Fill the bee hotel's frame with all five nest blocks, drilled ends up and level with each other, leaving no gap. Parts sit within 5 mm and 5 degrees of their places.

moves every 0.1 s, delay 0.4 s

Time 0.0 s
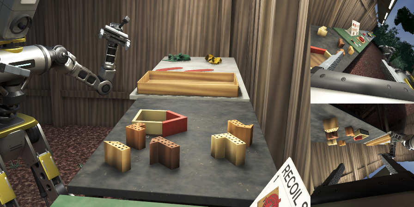C516 R396541509570536561433502575110e323584480 L454531624508517402411456485110e430591682

hold
R500497500 L500497500
R500491500e500491500 L500491500e500491500
R500483500e500483500 L500483500e499483499
R500477500e500477500 L500477500e500478500
R500474500e501475498 L500475500e502475502
R500477500e501478499 L500477500e501477501
R500479500e500479500 L500478500e500479501
R500481500e499481501 L500481500e499481499
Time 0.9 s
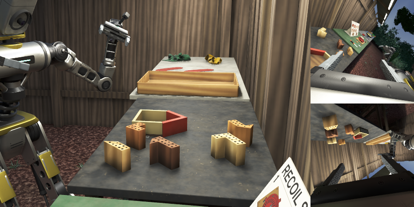C516 R396535509570536561433502575110e323579480 L454526624508517402411456485110e430587682

R500487500e498485503 L500487500e497486497
R500495500 L500495500
hold
hold
hold
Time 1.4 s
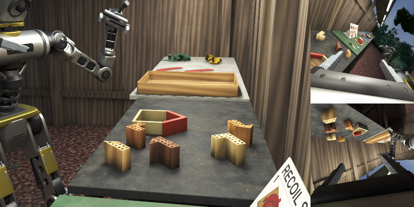C516 R396523509570536561433502575110e323567479 L454514624508518402411456485110e430574682

hold
B500500501
B500500505
B500500514
B500500523
L500500501 B500500532
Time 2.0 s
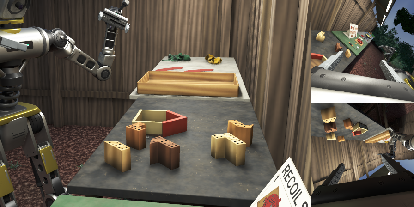C516 R396522509570536562433502575110e323565480 L454513624508517402411456485110e429573682

B500500541
R501500501 B500500549
L500500501 B500500555
B500500561
B500500567
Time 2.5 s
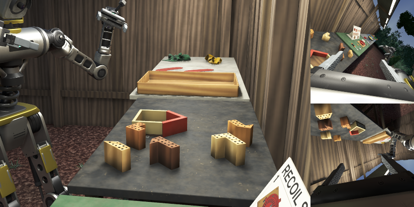C516 R403522514565536567427502569110e331565479 L451513633516518403413456478110e424573687

B500500572
B500500575
B500500578
B500500579
B500500579
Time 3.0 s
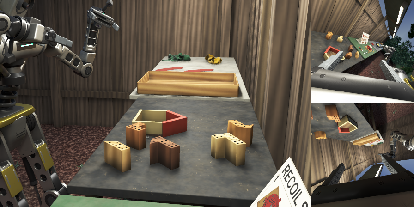C516 R422522530547536580413502550110e358565478 L440513657538517409420456458110e402573702

B500500578
B500500576
B500500573
B500500569
B500500564
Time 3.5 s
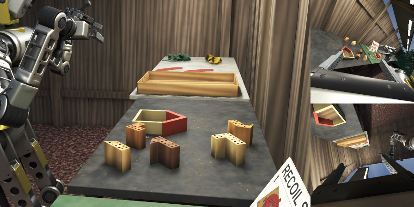C516 R439522556521536591402502522110e393565488 L419513683563517425436456436110e369573715

B500500558
B500500552
B500500544
B500500536
B500500527
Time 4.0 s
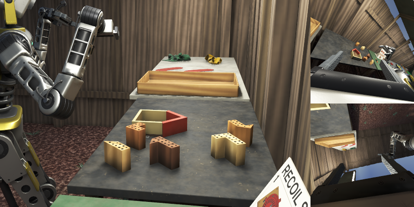C516 R447522583496536593400502495110e422565505 L394513699581517444456456422110e336573717

R500500499 B500500518
L501500499 B500500509
R500500499 B502500499
B506500489
R501500500 B512500478
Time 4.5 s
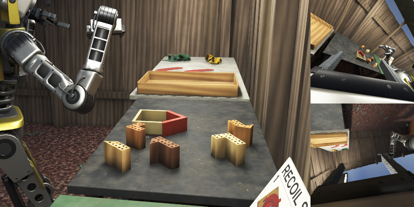C516 R448522597483536591402502481110e436565519 L379513705588517457467456416110e318573714

L502500500 B519499468
R502500499 B525499458
L502500500 B530499449
B534498441
L501500500 B537498435
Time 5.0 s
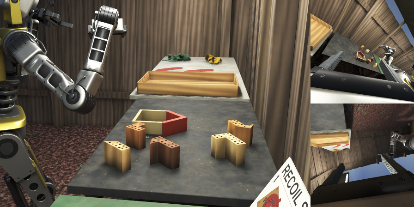C516 R451522595486536592401502484110e437565518 L386513705587517453464456417110e322573715

B540497430
B542497426
B544497423
B544497423
B544497424
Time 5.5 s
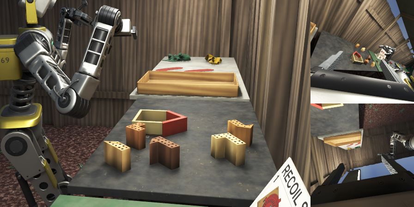C516 R465522578507536593400502506110e434565507 L426513700574518435447456427110e362573724

R499500499 B542497426
B540497430
R499500500 B537498436
B533498442
R500500501 B529498450
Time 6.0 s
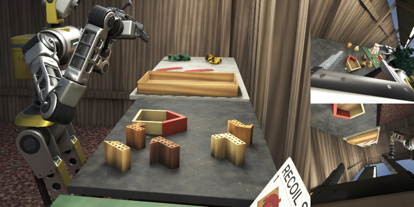C516 R477522552534536587406502535110e427565493 L475513680552518416428456446110e421573722

B524499459
B518500468
B512500478
B506500489
R500500501 L499500501
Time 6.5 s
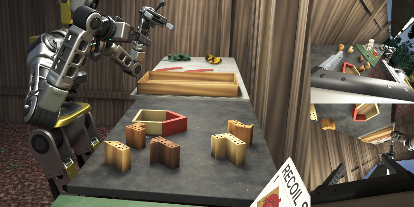C516 R480522530552536577417502556110e418565484 L508513655532518407418456464110e467573707

L499500502
hold
hold
R501501499499500500500 L501501499500500500460
R504507499495500499500 L504505494501500500460
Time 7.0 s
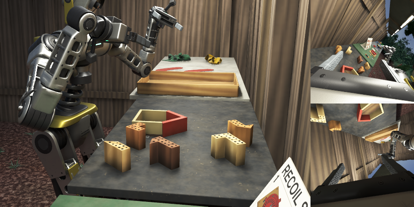C516 R480522525556536574420502560110e414565481 L514513648527517405416456468110e479573700

R509515497490500499500 L508510487502500499461
R514525493483499498500 L514517478503500499500
R518533489476499497500 L519524471504501499500
R518539485472498498500 L522528467507501498500
R515542482471496499500 L523530466509501498500
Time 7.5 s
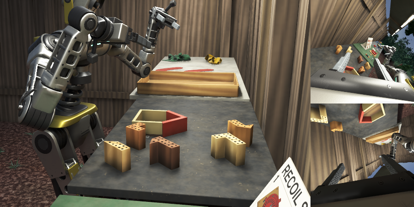C516 R482524524557540572420506560110e415565481 L516515647527518405416457468068e479573700

R510542478471494500500 L523530465511501498500
R507541475471493501500 L523531465513501498500
R503540473471492502500 L523532466514501498500e518485498
R499539471472491504500 L524532466516501499500e524483494
R495537468473489506500 L524531466517502499500e529481489
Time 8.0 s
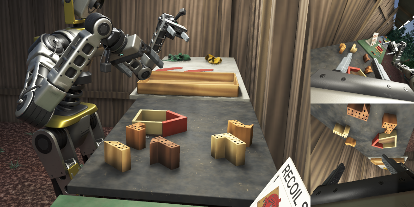C516 R491545517555568549418535545110e414562480 L527529630525529408414463465060e480575698

R493535466473488507500 L524531467518502499500e532485480
R489533465474488508500 L523532468518503500500e532491470
R485531465475488509500 L523531467518503500500
R483528466477487510500 L523531467518503500500
R484523469480488510500 L524531467517504500500
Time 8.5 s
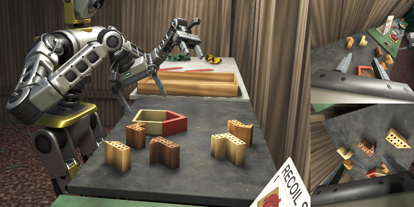C516 R490566500543589515410543507110e410559478 L539547610523554419412477459060e491567696

R487516476486491508500 L524530467515504500500
R491510485491494506500 L523529466513504499500
R495505493 L523529466511504499500
L524529466509503499500
R500500500500500500500 L524530466505503499500
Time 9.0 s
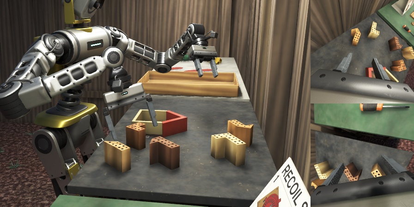C516 R482581482527595483407521471110e402554476 L552564592518578440409490461060e507562676

L523529465502503498500
L521529467501503498500
L518527471501502498500
L513522479500501498500
L507515487
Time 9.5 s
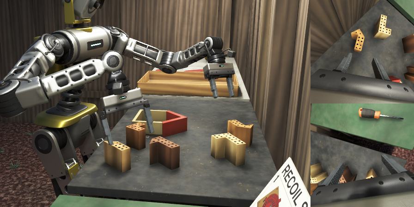C516 R480583479524595479407516466110e400553475 L565581573515587452406497466060e514559653

L504507494
hold
hold
L500500500
L500501500
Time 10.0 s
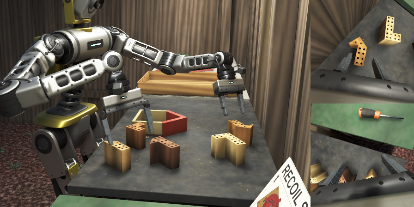C516 R480583479524595479407516466110e400553475 L571593561515587453405500470060e513557638

L501506497
L503511494
L503515492
L504516492
L503515493
L502511494
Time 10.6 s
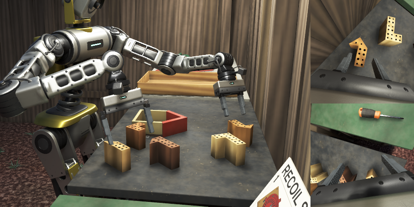C516 R480583479524595479407516466110e400553475 L572594560516587452405500469060e513557637

L502510495500500500500
L502509496
L501505497
hold
L500500500
